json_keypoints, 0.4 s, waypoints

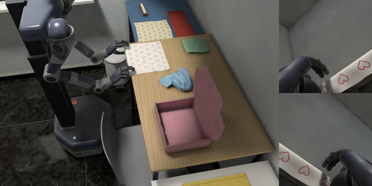R 421 -135 855, 98 0 -21, 21 -1 98, 52, tips 15 13 124, 24 80 125, 7 80 126, -10 40 66, -21 39 60. L 420 109 855, 98 -1 -21, -21 0 -98, 52, tips 15 -13 124, 24 -80 126, 6 -81 125, -10 -40 66, -21 -39 59. Base. Camera 296 -1223 1996, 10 62 -78, 98 -17 -1
{"right": {"points": [303.5, -135.0, 880.0, 413.4, -135.2, 820.1, 428.3, -135.6, 890.2], "thumb": [14.6, 13.5, 124.1], "index": [24.1, 79.9, 125.4], "middle": [6.7, 80.5, 125.6], "ring": [-9.7, 40.3, 66.1], "little": [-21.4, 39.3, 59.6]}, "left": {"points": [303.2, 109.6, 880.4, 412.9, 109.0, 820.0, 428.0, 108.8, 890.1], "thumb": [15.1, -13.5, 124.3], "index": [23.7, -80.0, 125.6], "middle": [6.3, -80.5, 125.0], "ring": [-9.9, -40.1, 65.8], "little": [-21.0, -38.9, 59.4]}, "base": [0.0, 0.0, 0.000]}

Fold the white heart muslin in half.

{"right": {"points": [280.7, -134.4, 903.9, 390.7, -134.6, 844.3, 405.4, -135.0, 913.9], "thumb": [14.7, 13.9, 124.7], "middle": [6.7, 80.6, 125.6], "ring": [-9.7, 40.2, 65.6], "little": [-20.7, 39.3, 58.9]}, "left": {"points": [281.4, 109.0, 904.9, 391.2, 108.4, 844.5, 406.3, 108.2, 914.8], "thumb": [15.4, -12.9, 123.9], "index": [23.3, -80.7, 125.4], "middle": [5.8, -80.5, 125.3], "ring": [-9.9, -40.2, 65.7], "little": [-20.7, -39.0, 59.3]}, "base": [-0.2, -0.1, 0.000]}
